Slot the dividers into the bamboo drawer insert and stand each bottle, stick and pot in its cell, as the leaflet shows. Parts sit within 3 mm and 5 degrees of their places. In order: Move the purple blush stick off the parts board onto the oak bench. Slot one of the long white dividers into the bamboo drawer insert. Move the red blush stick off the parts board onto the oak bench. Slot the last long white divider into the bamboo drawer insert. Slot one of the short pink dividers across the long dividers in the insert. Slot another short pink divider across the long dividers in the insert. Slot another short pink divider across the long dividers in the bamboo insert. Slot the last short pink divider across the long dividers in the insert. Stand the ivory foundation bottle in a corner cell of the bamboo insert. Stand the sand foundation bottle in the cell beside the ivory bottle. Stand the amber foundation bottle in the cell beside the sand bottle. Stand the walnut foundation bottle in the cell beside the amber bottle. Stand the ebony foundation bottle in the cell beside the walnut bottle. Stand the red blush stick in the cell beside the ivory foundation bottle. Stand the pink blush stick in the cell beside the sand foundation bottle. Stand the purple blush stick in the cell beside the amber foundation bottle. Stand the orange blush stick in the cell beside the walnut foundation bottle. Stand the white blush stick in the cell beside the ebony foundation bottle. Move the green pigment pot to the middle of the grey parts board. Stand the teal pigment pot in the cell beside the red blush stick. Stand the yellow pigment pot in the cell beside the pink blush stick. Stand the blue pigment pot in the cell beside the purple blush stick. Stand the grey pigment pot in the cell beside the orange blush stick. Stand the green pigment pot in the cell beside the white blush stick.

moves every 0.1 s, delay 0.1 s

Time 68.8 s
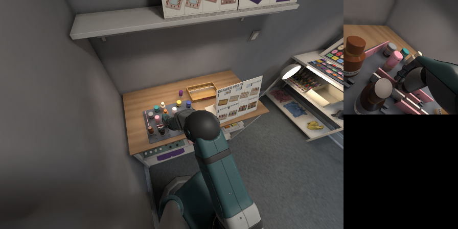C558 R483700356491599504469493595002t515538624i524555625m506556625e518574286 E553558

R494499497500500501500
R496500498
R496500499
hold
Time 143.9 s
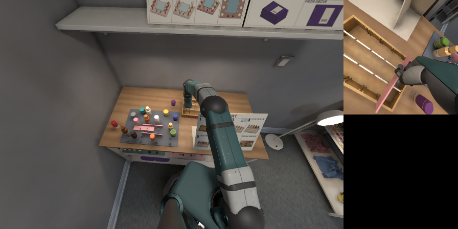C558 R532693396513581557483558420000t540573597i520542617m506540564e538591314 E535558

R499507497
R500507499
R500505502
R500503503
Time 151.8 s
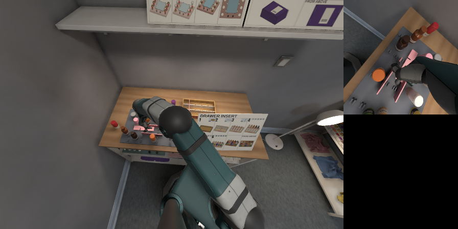C558 R460686338559580487422560518000t553571594i520542617m506540564e500575289 E535558

hold
R501510500
R501521499
R501528499
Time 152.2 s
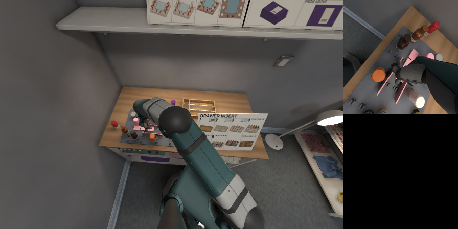C558 R460689338559580487422560517000t553571594i520542617m506540564e500575290 E535558

R500530500
R500527500
R500522499
R500515498
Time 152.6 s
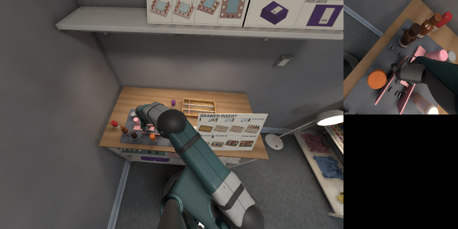C558 R461701337559580487422560517000t553571594i520542617m506540564e498583292 E535558

R500510496
hold
R500501499
hold
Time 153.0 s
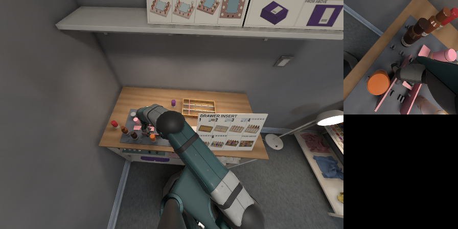C558 R460705337559580487422560517000t553571594i520542617m506540564e497586293 E535558

hold
Rt493504500
hold
Rt493503501
Rt495501502
Rt495500502
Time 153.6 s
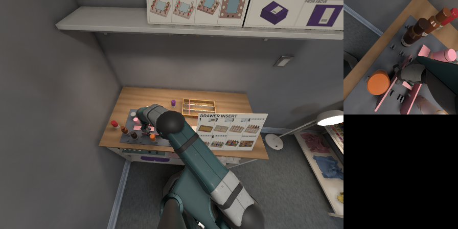C558 R460705337559580487422560517000t547575594i520542617m506540564e497586293 E535558

Rt494499502
Rt494499502
Rt494498502
Rt494498502
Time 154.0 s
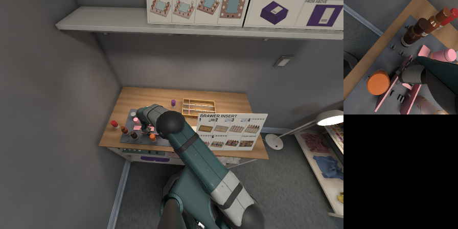C558 R460705337559580487422560517000t541574597i520542617m506540564e497586293 E535558

Rt494497503
hold
Rt496497502
R500499500
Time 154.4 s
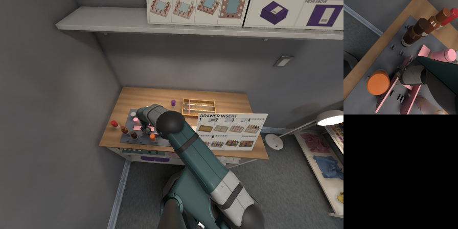C558 R460705337559580487422560517000t539573598i520542617m506540564e497586293 E535558

R500492500
R500482500
R500469500
R500458500
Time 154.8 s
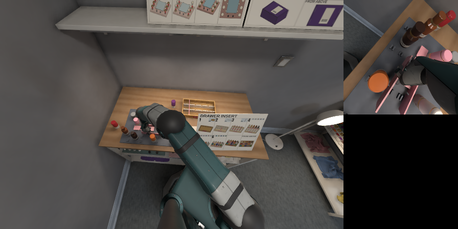C558 R460701336559580487422560517000t539572597i520541617m506540564e497583292 E535558

R501451500
R504448502500501500500
R514452508499506500500
R525460516499513499500
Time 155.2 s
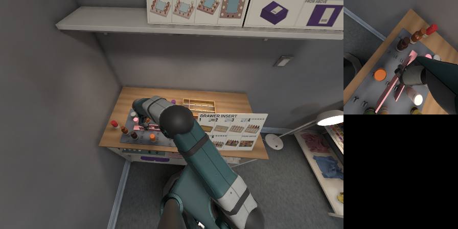C558 R461681337558580487422560518000t539572597i520541617m506540564e502570288 E535558

R536477524499519499500
R544493528499522500500
R547501530499523500500
R548503530500524500500
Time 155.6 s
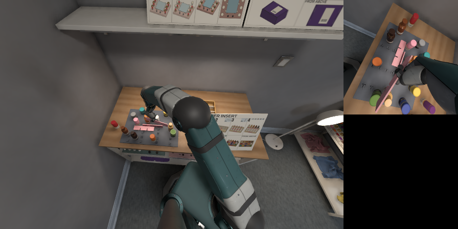C558 R475670346554580472429561537000t539572597i520541617m506540564e512564290 E535558

R548504530500524500500
R548504529499523500500
R547504529499523500500
R548504530500523500500
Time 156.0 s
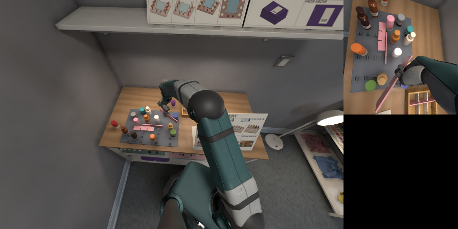C558 R496671358540579454447561559000t539572597i520541617m506540564e522567298 E535558

R548503530500523500500
R548503529500522500500
R548504528500522500500
R548504528500522500500
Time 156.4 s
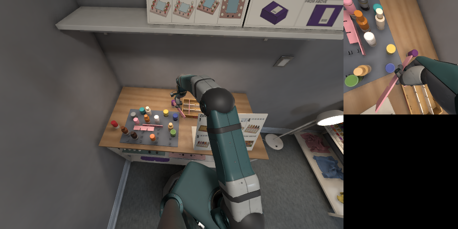C558 R516673371522579442471562573000t539572597i520541617m506540564e534572305 E535558

R548504528500522500500
R548504528500521500500
R547507527500520500500
R544513526500519500500
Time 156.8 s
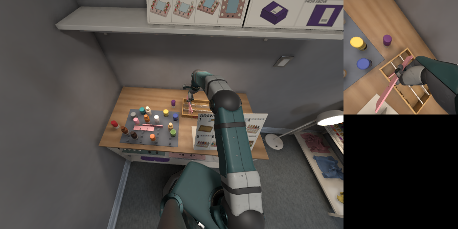C558 R536675383502578438497562578000t539572597i520541617m506540564e545582311 E535558

R535526520500515500500
R524537513500510500500
R511534507500505500500
R503524502
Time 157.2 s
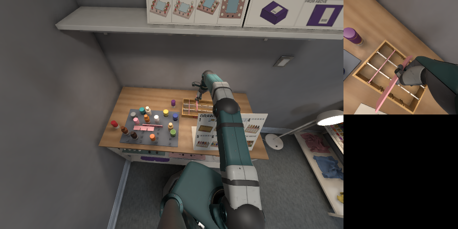C558 R551685392488578438515563576000t539572597i520541617m506540564e553600317 E535558

R500513500
R500506500
hold
hold
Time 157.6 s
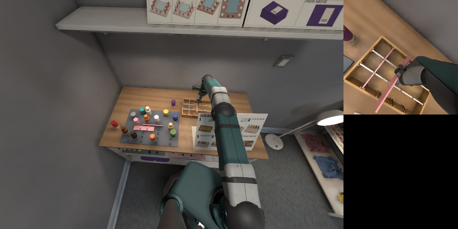C558 R552692393487578438517563576000t539572597i520541617m506540564e554607318 E535558

hold
hold
R499503499501499500500
R498507499502499500500
R498508500
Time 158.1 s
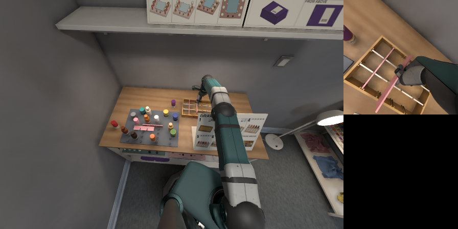C558 R552693393488578439516562576000t539572597i520541617m506540564e554606317 E535558

R499507500
R500505501
R501503502
R501504501
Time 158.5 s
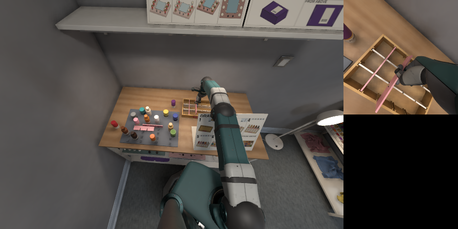C558 R551696393488579440516561577000t539572597i520541617m506540564e554607317 E535558

R500507500
R500507500
R500504500
hold
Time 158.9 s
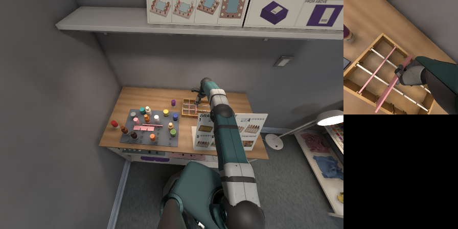C558 R552699393488579440516561577000t539572597i520541617m506540564e554610318 E535558

hold
R500501500502499500500
R501501499504499500500
R501502498
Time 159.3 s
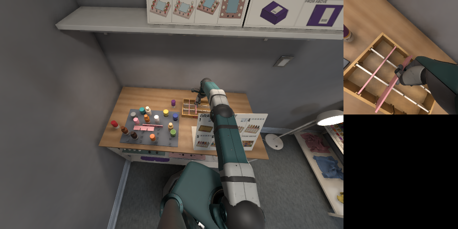C558 R552699393488580441515561578000t539572597i520541617m506540564e554609318 E535558

R501504499502500500500
R500504499
hold
hold
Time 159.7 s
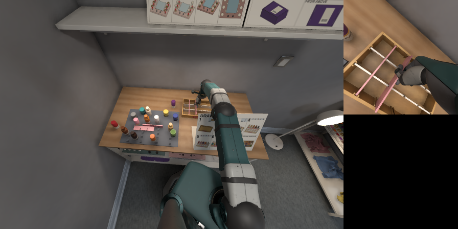C558 R552700393489582443515558580000t539572597i520541616m506540564e554606317 E535558

hold
Rt501498502
hold
hold
Rt501498501
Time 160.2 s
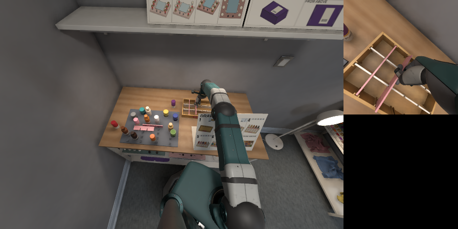C558 R552700393489582443515558580000t541572597i520542617m506540564e554606317 E535558

R500500500t501499500
Rt502499500
hold
Rt502500500i500499500
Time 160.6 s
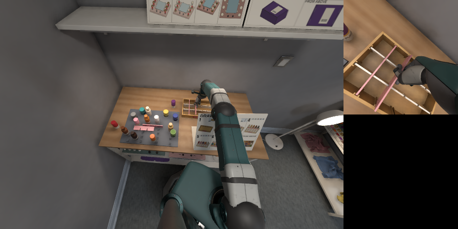C558 R552701393489582443515558580000t542571597i520542617m506540564e554606317 E535558

Rt502499500i500501500
Rt502499500i500500499
Rt502499500i500501500
Rt502500499i500500501
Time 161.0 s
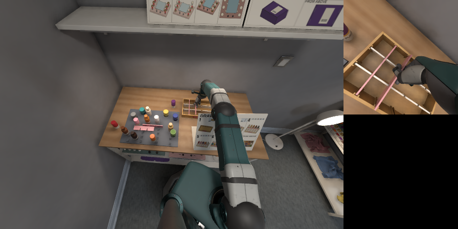C558 R552701393489582443515558580000t545570597i520542617m506540564e554606317 E535558

R500498500t505501498i500500501
R501489500t505501497
R501479500t505501498
R501477500t504501498
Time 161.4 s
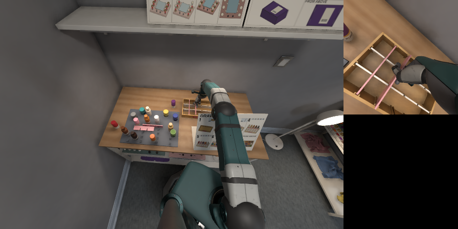C558 R552699393489582443515558580000t550570595i520542617m506540564e554604317 E535558

R500481499
R500488500
R500493500
hold
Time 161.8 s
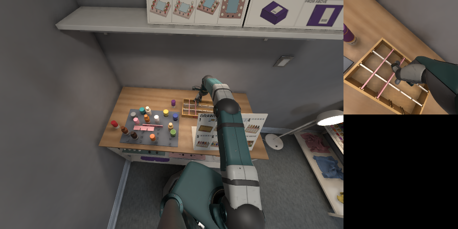C558 R552691393489582443515558580000t554571593i520542617m506540564e554598316 E535558

hold
hold
R490499495500505500500
R479497489500511500500
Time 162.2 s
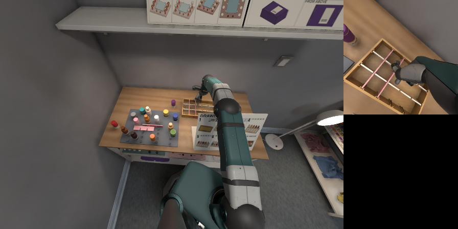C558 R552690393489582443515558580000t554571593i520542617m506540564e554598316 E535558

R468494484500517501500
R460494480500522501500
R455494477499524501500
R454493476499524501500
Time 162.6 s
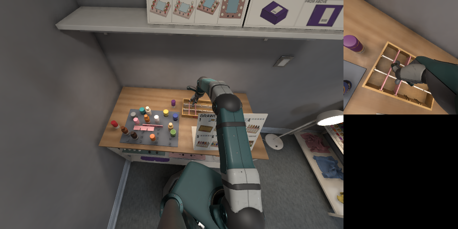C558 R539688387475582448534558574000t554571593i520542617m506540564e548586313 E535558

R455493477499523501500
R455493477499522501500
R454494477499522501500
R454494477499522500500
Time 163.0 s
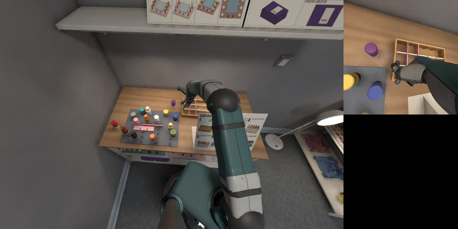C558 R518686377457581459556559558000t554571593i520542617m506540564e538575307 E535558

R454493477499522500500
R454493476500521500500
R454494476500521500500
R454494477499521500500
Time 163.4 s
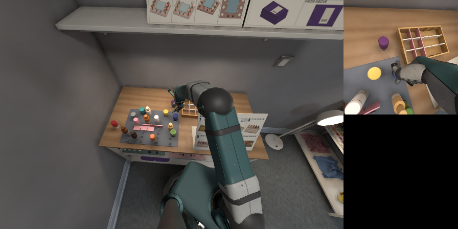C558 R497683367446580475571560536000t554571593i520542617m506540564e528568301 E535558

R453493477499520500500
R453494476499520500500
R453493476499520500500
R453493476500519500500
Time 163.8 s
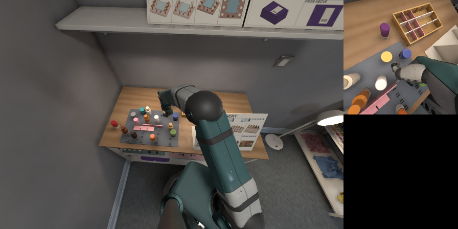C558 R477680357440580492579560512000t554571593i520542617m506540564e518564294 E535558

R454494477500519500500
R458497479499518500500
R474505487499511500500
R490512495500504500500
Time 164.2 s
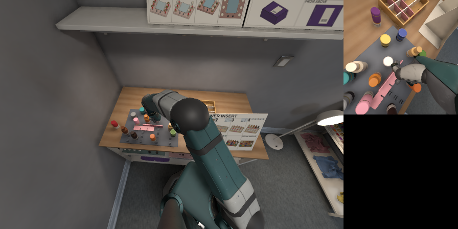C558 R457678348440580508579560489000t554571593i520542617m506540564e508564288 E535558

R499511500
R501506500
R501502500
hold
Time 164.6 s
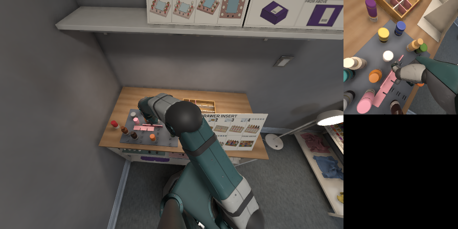C558 R454682347441580511579560486000t554571593i520542617m506540564e505567288 E535558

hold
hold
R500512500
R500524500
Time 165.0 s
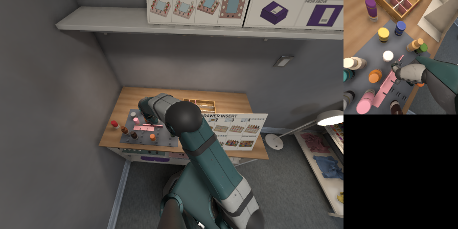C558 R454683347441580511579560486000t554571593i520542617m506540564e505567288 E535558

R500534500
R500537500
R500533500
R501526500
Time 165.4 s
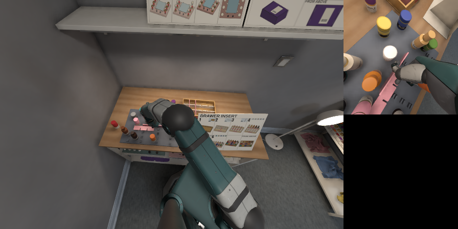C558 R454697347441580510579560486000t554571593i520542617m506540564e502575292 E535558

R501518502500501500500
R501512504
R501506502
R500502501
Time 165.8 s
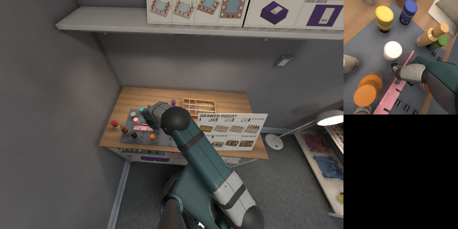C558 R454705348441580511579560485000t554571593i520542617m506540564e501582294 E535558

R500500500
hold
hold
Rt493503501
hold
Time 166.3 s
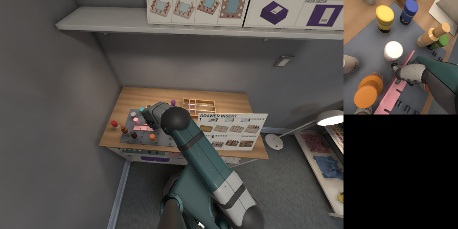C558 R454705348441580511579560485000t554571593i520542617m506540564e501582294 E535558

Rt493503501
Rt494501501
Rt494500502
Rt494500502
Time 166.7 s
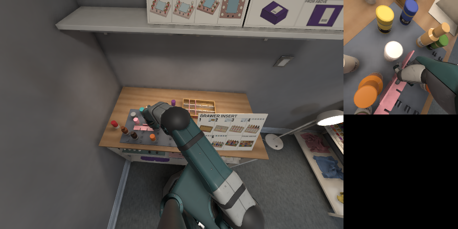C558 R454705348441580511579560485000t545574595i520542617m506540564e501582294 E535558

Rt494500501
Rt494499501
Rt494498502
Rt494498502
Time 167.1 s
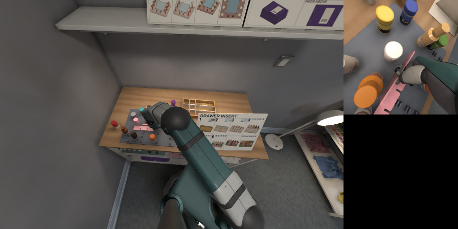C558 R454705348441580511579560485000t540574597i520542617m506540564e501582294 E535558

hold
Rt496499501
R500499500
R500494500
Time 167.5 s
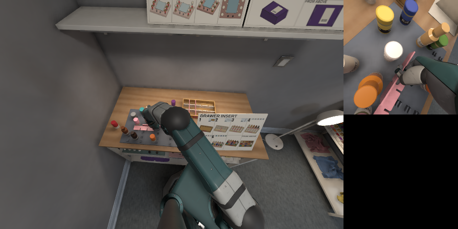C558 R454705348441580511579560485000t539573597i520542617m506540564e501582294 E535558

R500488500
R500483500
R500481500
R500484499
